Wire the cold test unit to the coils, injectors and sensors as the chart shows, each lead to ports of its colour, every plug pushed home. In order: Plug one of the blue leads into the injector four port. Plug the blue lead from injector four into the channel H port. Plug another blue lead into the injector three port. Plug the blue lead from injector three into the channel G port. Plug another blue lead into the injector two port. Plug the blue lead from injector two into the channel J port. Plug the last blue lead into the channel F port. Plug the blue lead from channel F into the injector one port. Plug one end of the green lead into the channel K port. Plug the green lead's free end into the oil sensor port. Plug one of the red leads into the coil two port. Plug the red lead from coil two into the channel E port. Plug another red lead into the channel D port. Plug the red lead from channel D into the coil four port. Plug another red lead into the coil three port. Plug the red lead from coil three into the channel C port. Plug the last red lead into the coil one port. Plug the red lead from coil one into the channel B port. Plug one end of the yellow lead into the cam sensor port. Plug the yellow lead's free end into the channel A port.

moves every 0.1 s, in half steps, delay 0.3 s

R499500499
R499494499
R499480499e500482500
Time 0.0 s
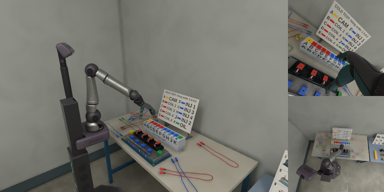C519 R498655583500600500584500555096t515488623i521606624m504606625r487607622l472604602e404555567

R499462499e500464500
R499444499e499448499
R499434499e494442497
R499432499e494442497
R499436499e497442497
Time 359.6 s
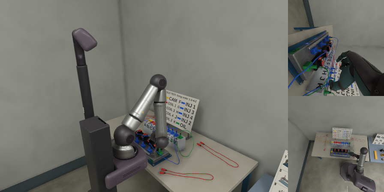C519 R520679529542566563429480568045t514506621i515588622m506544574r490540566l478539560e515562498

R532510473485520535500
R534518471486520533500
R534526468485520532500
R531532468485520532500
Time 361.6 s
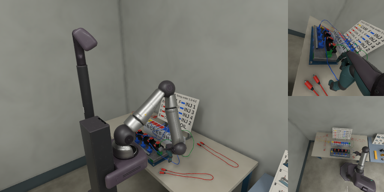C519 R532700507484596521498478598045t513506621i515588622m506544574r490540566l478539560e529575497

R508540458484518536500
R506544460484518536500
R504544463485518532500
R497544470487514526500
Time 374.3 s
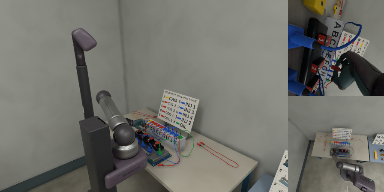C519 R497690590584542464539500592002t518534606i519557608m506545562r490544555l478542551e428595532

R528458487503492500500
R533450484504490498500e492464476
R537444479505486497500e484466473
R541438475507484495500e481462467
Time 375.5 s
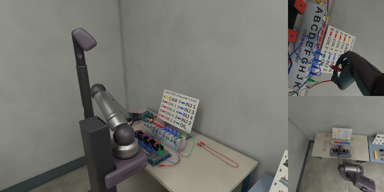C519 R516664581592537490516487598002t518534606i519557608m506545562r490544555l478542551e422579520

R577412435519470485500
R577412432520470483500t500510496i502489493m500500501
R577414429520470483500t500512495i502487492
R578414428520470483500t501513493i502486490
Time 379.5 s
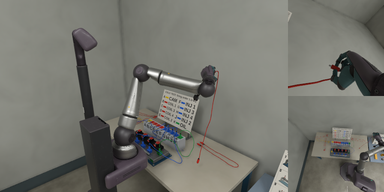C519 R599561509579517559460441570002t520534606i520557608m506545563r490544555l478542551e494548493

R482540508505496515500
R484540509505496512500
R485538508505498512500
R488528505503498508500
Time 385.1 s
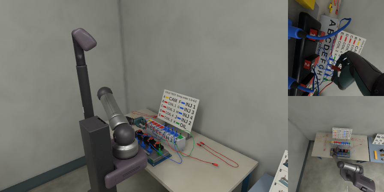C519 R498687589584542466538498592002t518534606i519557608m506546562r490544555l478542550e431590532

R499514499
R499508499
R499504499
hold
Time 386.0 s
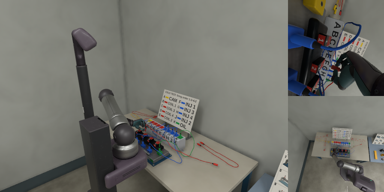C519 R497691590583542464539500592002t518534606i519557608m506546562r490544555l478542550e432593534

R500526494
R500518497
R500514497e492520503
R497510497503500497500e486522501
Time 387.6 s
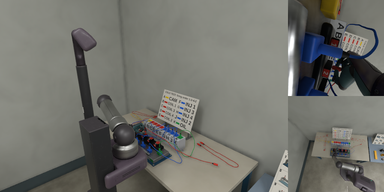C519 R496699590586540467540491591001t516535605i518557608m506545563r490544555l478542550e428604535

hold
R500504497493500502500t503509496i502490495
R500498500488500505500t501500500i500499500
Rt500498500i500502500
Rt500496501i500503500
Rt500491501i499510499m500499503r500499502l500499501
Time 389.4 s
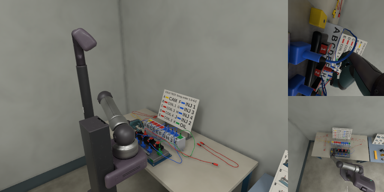C519 R489689593582543463542498591013t517527606i517567607m506543574r490540566l479539559e430592532

R522414490512526519500t500499501i500500501m500500501r500500501e540436476
R529426483516526515500
R534436477520524507500t500499501
R542450471523524502500
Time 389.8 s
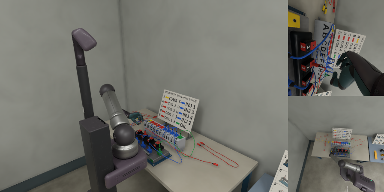C519 R489674593572552455554500584011t517528605i517566607m506543573r490540566l479539559e438580529

R549462466527522497500
R553474462528520493500
R557482457529520491500
R561492455531518490500e490492491
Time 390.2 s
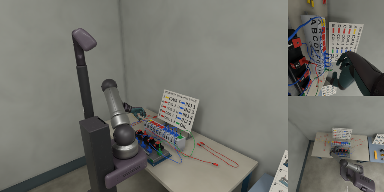C519 R494665590563561452564493576012t517527607i517566608m506543574r490540567l479539559e441573525

R565498454532518488500
R567504452532518488500
R567506452531518490500
R567504452529518491500
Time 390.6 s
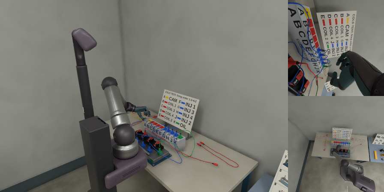C519 R504662584561566456572478566012t517527607i517566608m506543574r490540567l479539559e441570523

R567502452528518496500e503502503
R564498452524520500500e510496501
R560496454523524504500
R557490454520526507500
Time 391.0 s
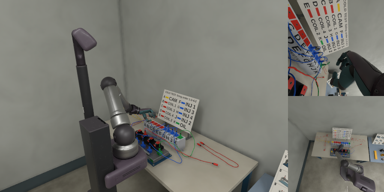C519 R513663578561569460576465556012t517527607i517566608m506543574r490540567l479539559e440570523

R554486454520528510500
R550478453518530513500
R545474452516532515500
R542468449516534515500e540468479
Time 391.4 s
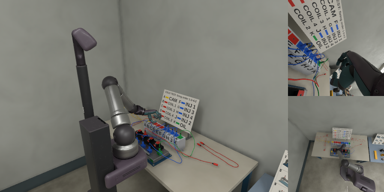C519 R523663571555575463582460541012t517527607i517566608m506543574r490540567l479539559e443569523

R539466444516534512500
R538462440516536509500
R536462436516538509500
R537460428516540506500
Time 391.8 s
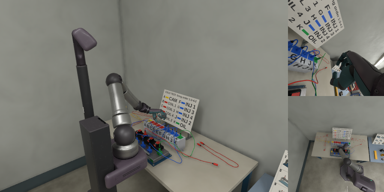C519 R531659562541583462591464520012t517527607i517566608m506543574r490540567l479539559e451563520

R535460424517540502500
R532460419515540498500e515474471
R532460416515540495500e510478474
R529464419512538492500
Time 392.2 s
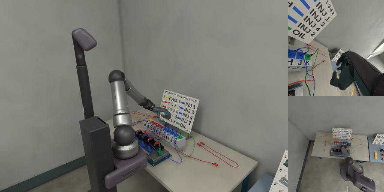C519 R536654552529588462594467497012t517527607i517566608m506543574r490540567l479539559e457557514

R527468428512534492500
R521476441509528492500
R515482457505520494500
hold
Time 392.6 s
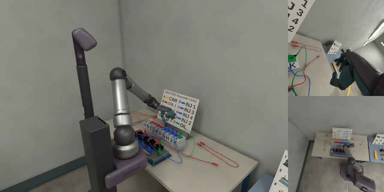C519 R541648540524590464590466474012t517527607i517566608m506543574r490540567l479539559e458554510

R504494487
hold
R500498494
hold
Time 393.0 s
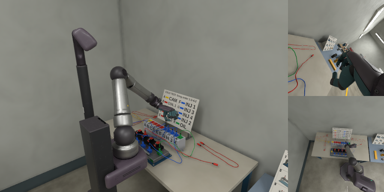C519 R543645534523591464586464464012t517527607i517566608m506543574r490540567l479539559e459552509

hold
B501501500
B506505500
B515514500
B525525500
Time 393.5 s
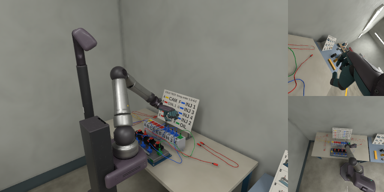C519 R543645533523591464586464463012t517527607i517566608m506543574r490540567l479539559e459552509

B534533499
B540538499
B543541500
B542540500
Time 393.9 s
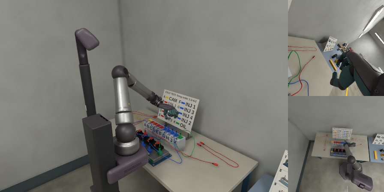C519 R545645546523591464586464463012t517527607i517566608m506543574r490540567l479539559e461552522

B538536500
B531530499
B522522499
B512512500
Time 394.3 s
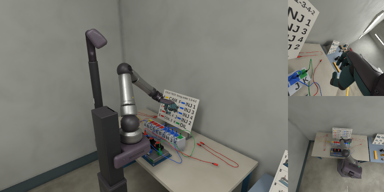C519 R550645572523590464586464464012t517527607i517566608m506543574r490540567l479539559e465552547

hold
hold
hold
hold
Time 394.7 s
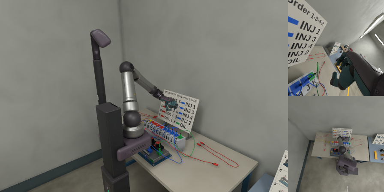C519 R551645581523590464586464463012t517527607i517566608m506543574r490540567l479539559e467552555

hold
hold
hold
hold
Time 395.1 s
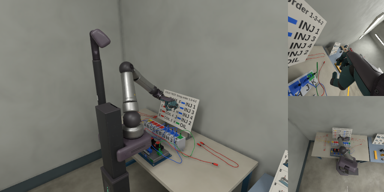C519 R551645580523590464586464463012t517527607i517566608m506543574r490540567l479539559e467552555

R505502491500498497500
R509508484503494494500
R522516469504488487500
R531524456506484481500
R542534441510478474500
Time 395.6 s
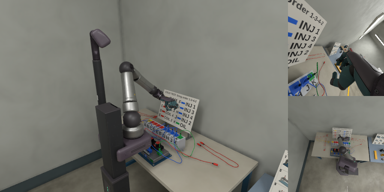C519 R551646579524590464586463464012t517527607i517566608m506543574r490540567l479539559e466552556

R546542431515476471500e466524526
R545546422519476469500e456542546
R543550418524478470500e447566568
R538550419525484474500e447590584
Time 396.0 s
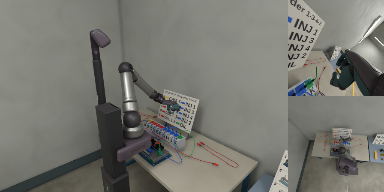C519 R558650572539588472584454471013t517527607i517566608m506543574r490540567l479539559e464554557

R532550419528490477500e461602589
R526550416531496480500e500590581
R525552412536500481500e544574571
R522556412539506484500
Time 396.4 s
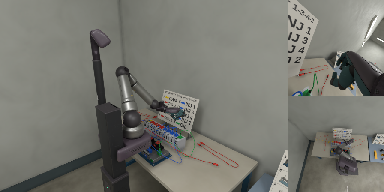C519 R566658561554583488579444473013t517527607i517566608m506543574r490540567l479539559e456566569

R519558415540510485500
R517560421542514486500
R515558423542518486500
R517556427540522488500
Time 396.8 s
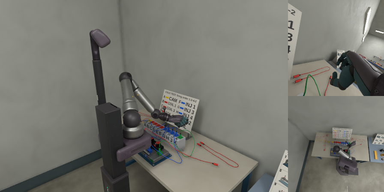C519 R570667548563578502572443460013t517527607i517566608m506543574r490540567l479539559e466577579

R519556428539526489500
R522554434536530492500
R525552439534532492500
R531550444529534494500
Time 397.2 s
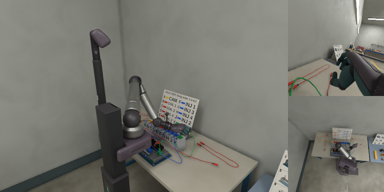C519 R573676536569572511563449441013t517527607i517566608m506543574r490540567l479539559e483586585

R534548450525534496500
R540546455521536497500e555534498
R546542461518538500500
R551540467516540503500
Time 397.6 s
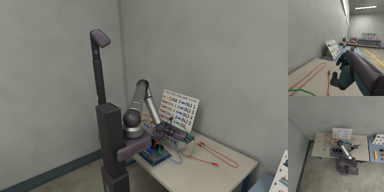C519 R578684527574567510548459423013t517527607i517566608m506543574r490540567l479539559e496593586

R554538476513540506500
R554538481512540508500
R554538487512542511500
R553538491513544512500
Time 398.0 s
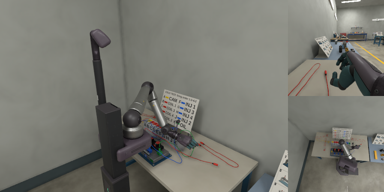C519 R585690522575567502533466412013t517527607i517566608m506543574r490540567l479539559e502596585

R552536493514544515500
R548536494515546516500
R544534496518548516500
R538534496519550514500
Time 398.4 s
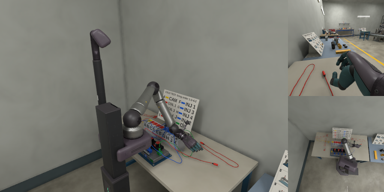C519 R593696520570571489513473405013t517527607i517566608m506543574r490540567l479539559e512596580

R535534497521550513500
R532534497523550513500
R530536497525552511500
R527536497525550509500
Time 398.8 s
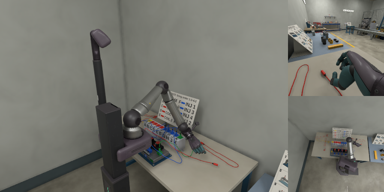C519 R601703519559578478486483403013t517527607i517566608m506543574r490540567l479539559e531592564

R525536496523548507500
R525536493520540505500
R525534490516532503500
R521530489511520502500
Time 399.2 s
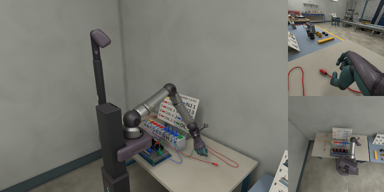C519 R605709519547584473459494409013t517527607i517566608m506543574r490540567l479539559e543595553

R516522491e526524467
Re517512475
R504506496501502499500
hold
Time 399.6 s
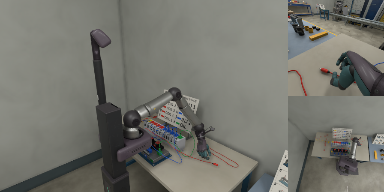C519 R609714517542587473447499415013t517527607i517566608m506543574r490540567l479539559e548600546

hold
hold
R504504496
R511510491
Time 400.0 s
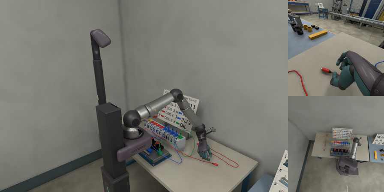C519 R609715517542586473446500416013t517527607i517566608m506543574r490540567l479539559e550601544

R522520485
R533530478
R535534475
R535538475
R527536481
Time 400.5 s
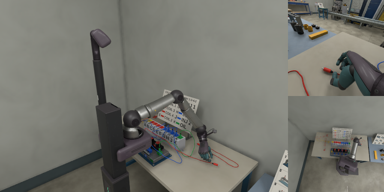C519 R612717516542586473446500416013t517527607i517566608m506543574r490540567l479539559e551603543

R518532486
R509524492
R504516496
R503510497
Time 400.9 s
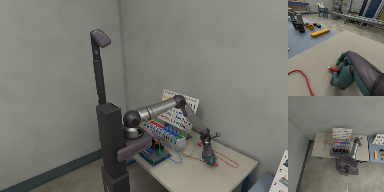C519 R617724512542587473446500416013t517527607i517566608m506543574r490540567l479539559e554612540

hold
hold
Rt500505500i500495500
R499504499
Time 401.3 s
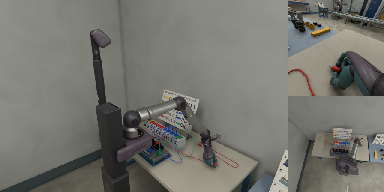C519 R618726511542586473446500416012t517527606i517566608m506543574r490540567l479539559e555614539

Ri500495500
Ri501495500
Rt500497500i501495500
Ri501495500
Rt500499500i500499500
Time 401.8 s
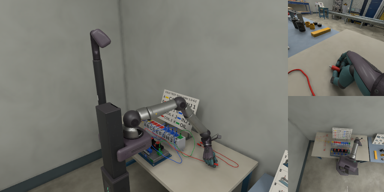C519 R618726511542586473446500416006t518532606i518561608m506543574r490540567l479539559e555614539

Rt500508498i501494497m500500499r500500498l500500499
Rt501516494i502488493m500500497r500500497l500500497
Rt501520490i503484489r500500497
Rm500500497r500500497l501501497
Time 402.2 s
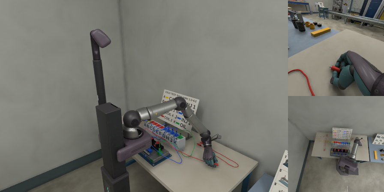C519 R618726511542586473446500416005t518530606i519557608m506543574r490540566l479539559e555615539

R497496497t502518490i503483489m500500497r500500497
R497490497m500500497r500500497l501501498
R497478497m500500497r500500497l500500498
R499466499t501514493i503486492m500500497r500500497l500500498
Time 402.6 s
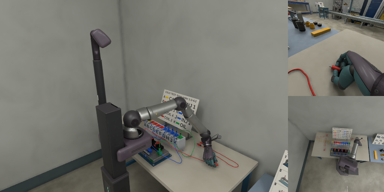C519 R618726512543586473446500416001t518534605i519556607m506543570r490540562l479539556e555615539

R499454499t501509496i502490495m500500497l500500498
R499450499t501507497i502491495m500500497r500501497l500501498e492462503
R500454500
R497466500m500501498l500501499
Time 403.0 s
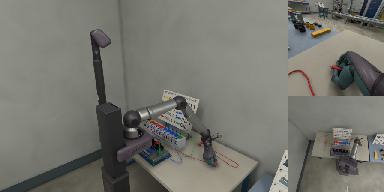C519 R618723511542586473446500416001t518535606i518557608m506543566r490540559l479540553e554611539

R499478501r499501499l500501499
hold
R499494499
Rm500501500r500502500
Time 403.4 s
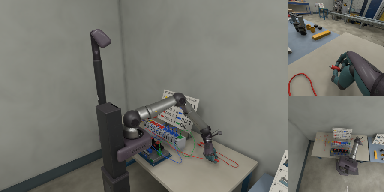C519 R618716511542586473446500416001t518534606i519557608m506544563r490541557l479541551e553606540

hold
hold
R499492499
R497482500499498501500
R490468505496494504500
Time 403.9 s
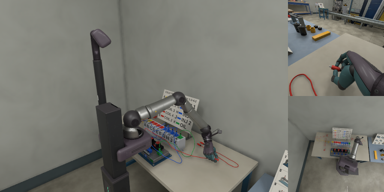C519 R618715511542586473446500416002t518534606i519557608m506545563r490543556l478542551e553605539

R482456511492490506500
R470450522485482511500
R458446529478474515500
R447448538474468520500
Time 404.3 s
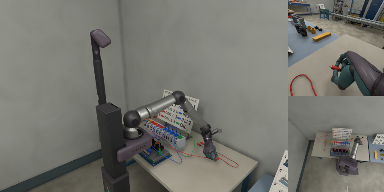C519 R617711512542587473448498414002t518534606i519557608m506545563r490543556l478542551e552602540

R440450543469464523500t501509496i502490494e454466561
R437452546467464525500e450470562
R437454546467462525500t501510495i501488492
R437454546467464525500t502512494i500486491
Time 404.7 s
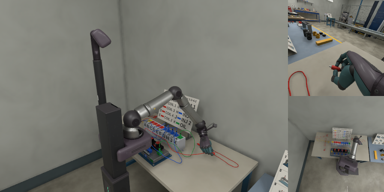C519 R610703517538587468464482409002t518534606i520557608m506545563r490543556l478542551e546595547

R436454548467464525500t503514493i501485490
R436454548466464526500t503516491i504484489
R435456549467462525500t502518490i504482488
R435456546467462525500
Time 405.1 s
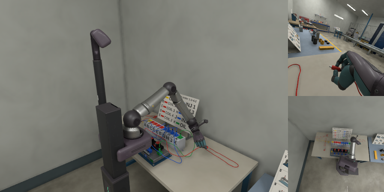C519 R600696525534585460487462409002t518534606i518557608m506545563r490543556l478542551e538590556

R433458548469462523500
R435458549469464523500
R435460549469464523500
R435462549470464524500t502516492i503484489r500500499e439476532
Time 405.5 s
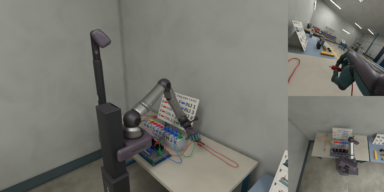C519 R589689533531582452512446417001t517535606i519556608m506545563r490543556l478542551e529585562

R433464551470464524500t502514493i503485490
R432466552470464524500t502512494i502487492
R434470553470464524500t502510495i502488493m500500499
R432472555470464522500t502507497i501491495
